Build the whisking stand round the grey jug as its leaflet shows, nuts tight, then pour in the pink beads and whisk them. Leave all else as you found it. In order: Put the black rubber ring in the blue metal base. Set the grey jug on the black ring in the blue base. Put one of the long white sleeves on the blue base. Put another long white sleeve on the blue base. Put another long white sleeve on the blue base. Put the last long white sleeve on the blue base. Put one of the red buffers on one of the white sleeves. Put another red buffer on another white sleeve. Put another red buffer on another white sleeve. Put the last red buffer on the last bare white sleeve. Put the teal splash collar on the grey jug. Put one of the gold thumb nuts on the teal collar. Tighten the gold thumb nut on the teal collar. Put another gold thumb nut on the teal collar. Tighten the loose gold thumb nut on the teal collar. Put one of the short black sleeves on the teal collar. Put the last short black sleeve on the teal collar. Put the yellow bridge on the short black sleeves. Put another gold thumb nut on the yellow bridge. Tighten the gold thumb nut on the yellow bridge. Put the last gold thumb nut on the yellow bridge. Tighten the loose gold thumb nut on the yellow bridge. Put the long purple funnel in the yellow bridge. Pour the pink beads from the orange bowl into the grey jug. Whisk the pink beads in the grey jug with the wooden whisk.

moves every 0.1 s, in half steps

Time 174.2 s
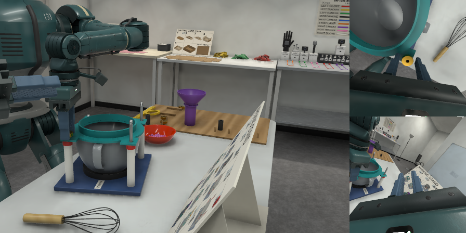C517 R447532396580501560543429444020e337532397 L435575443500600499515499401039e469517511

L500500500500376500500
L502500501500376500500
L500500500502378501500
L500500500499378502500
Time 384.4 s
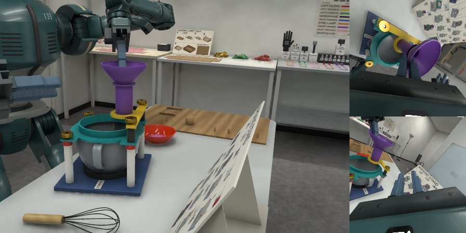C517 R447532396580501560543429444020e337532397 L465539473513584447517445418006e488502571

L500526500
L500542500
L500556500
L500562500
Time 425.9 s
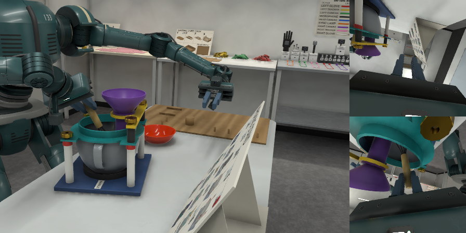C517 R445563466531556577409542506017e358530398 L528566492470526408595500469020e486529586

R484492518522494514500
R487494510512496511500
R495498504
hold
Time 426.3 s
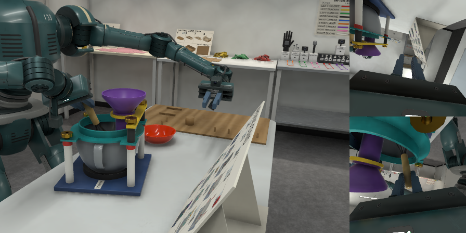C517 R443562468527552581407537507017e358532399 L528566492470526408595500469020e486529586

hold
hold
hold
R491496496494500511500
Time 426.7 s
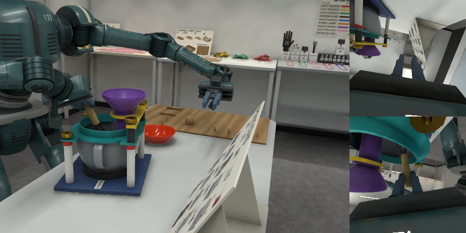C517 R442562468526553581407536507017e358532399 L528566492470526408595500469020e486529586

R482492487484502518500
R487492478475504514500
R498500473469504505500
R508506476472504494500
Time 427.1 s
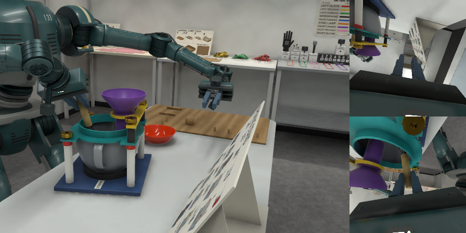C517 R440561464524568569405530504017e358524398 L528566492470526408595500469020e486529586

R518510483479502484500
R521512496496500479500
R521510508510498480500
R514504521524496488500
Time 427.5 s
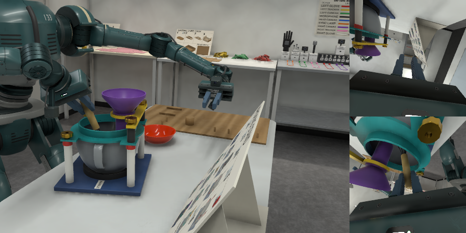C517 R444563463533565569409542503017e358525398 L528566492470526408595500469020e486529586

R504498528531494495500
R492494527528494506500
R482492517519494514500
R478490503504498521500
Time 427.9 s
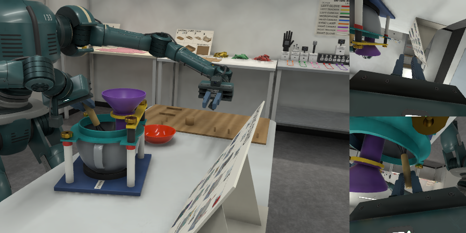C517 R442562468526554580407536506017e358532399 L528566492470526408595500469020e486529586

R480490490490502520500
R487492478476504512500
R496498472469504505500
R508506476472504494500
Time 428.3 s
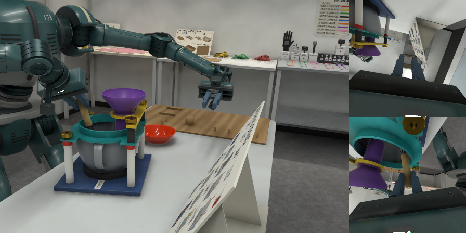C517 R440561463524568569405530504017e358524398 L528566492470526408595500469020e486529586

R518512483479502484500
R522512497496500479500
R520508510512496481500
R514504521524494488500
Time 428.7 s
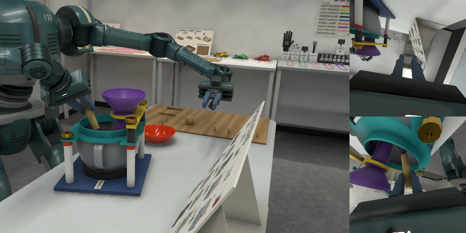C517 R444563463532565569409542503017e358525398 L528566492470526408595500469020e486529586

R505500526531494495500
R491496526528496506500
R481492518519496514500
R478488503503498520500e506480499
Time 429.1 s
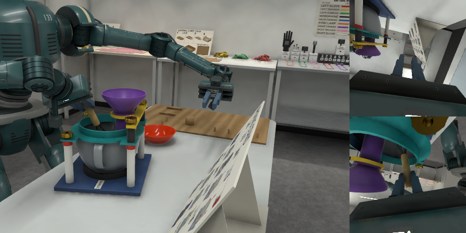C517 R443562468528553580408538507017e358532399 L528566492470526408595500469020e486529586

R480488490490500520500
R487492478478504513500
R496500472469504505500
R507502478470504493500
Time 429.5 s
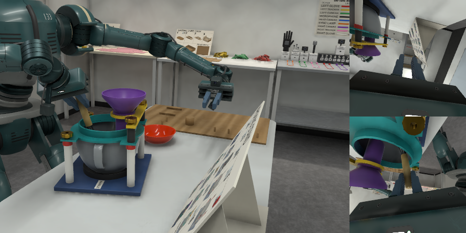C517 R440561464524568569405530504017e358523398 L528566492470526408595500469020e486529586

R514502485479502484500
R514496498496500482500
R507488510513498482500
R498480519523496490500
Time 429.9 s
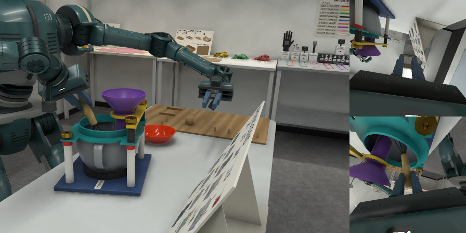C517 R442559464532564569409541504017e357523397 L528566492470526408595500469020e486529586

R491472518528494496500
R485468516528494506500
R484470511519496512500
R489482492483502510500
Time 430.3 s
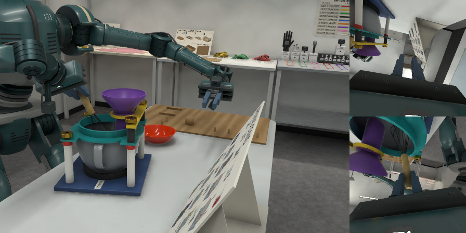C517 R440553467527555579407537507017e355527397 L528566492470526408595500469020e486529586

R495494476456508505500
R500498493489502502500
R500500517533494499500
R500502503510498500500
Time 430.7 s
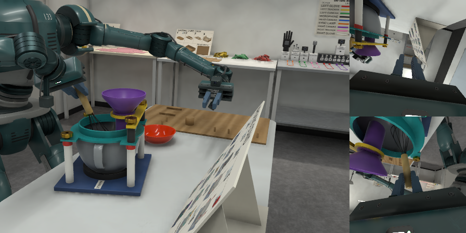C517 R439553466526557578407535506017e355524397 L528566492470526408595500469020e486529586

R502500481468506499500
R500496497490502500500
R500498520534494501500
R500492510526496499500
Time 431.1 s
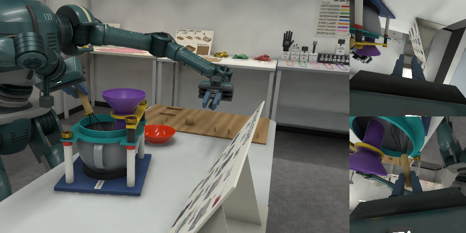C517 R439553466526556579407535506017e355524397 L528566492470526408595500469020e486529586

R495476494491502498500
R489454492480504500500
R488442496
R485432496
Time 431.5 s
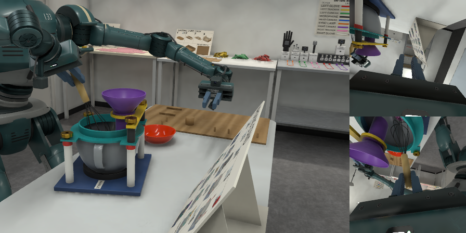C517 R437543465528563573407536505017e354518397 L528566492470526408595500469020e486529586

R481426498
R477428500
R478438503
R482454501e487472500
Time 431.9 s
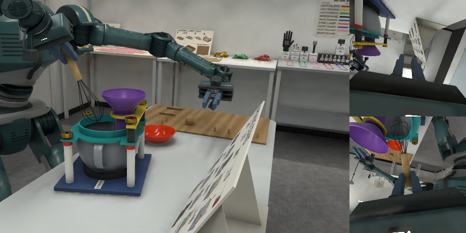C517 R433528466528562573407536505017e351512396 L528566492470526408595500469020e486529586

R487468500e490480500
R494484501
hold
hold
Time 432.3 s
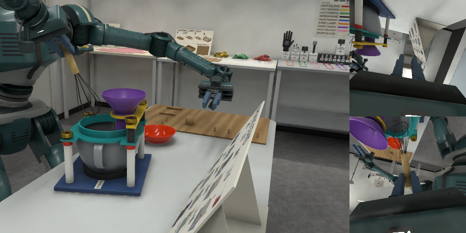C517 R431525466528562573407536505017e350510397 L528566492470526408595500469020e486529585

R491484498498498499500
R478468496493496500500
R462458487486492499500
R455460474480488500500
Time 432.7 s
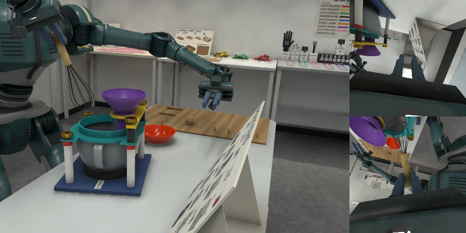C517 R426519464525567570407537498017e348507397 L528566492470525408595500469020e486529585

R460488450474484498500
R471522431470480497500
R486560412462474494500
R497588403450468490500
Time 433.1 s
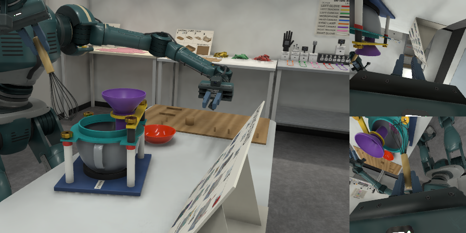C517 R420526449517582554410536474017e344505397 L528566492470526408595500469020e486529585

R505602399444464485500
R510606403442462481500
R515606409442462474500
R519608414443460470500e474526498
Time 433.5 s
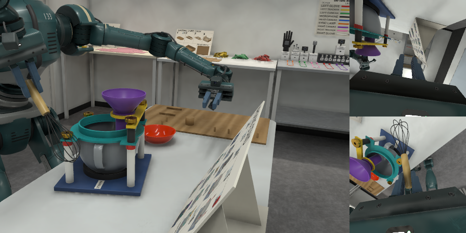C517 R422548429520596521427529438017e342510396 L528566492470526408595500469020e486529586

R523606420445460467500e460532497
R525606424447460463500e453538500 Le500500500
R527610428451462459500e445546504 Le500502500
R526612432455462457500e442548507
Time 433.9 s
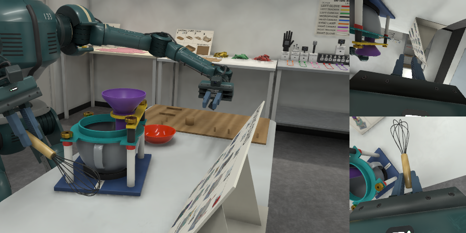C517 R427571412543590494454516412017e333518396 L528566492470526408595500469020e486529586

R526612442461464456500e450552510
R524614451465466457500e457550511
R519612464473470460500e474550511
R512604477479476467500
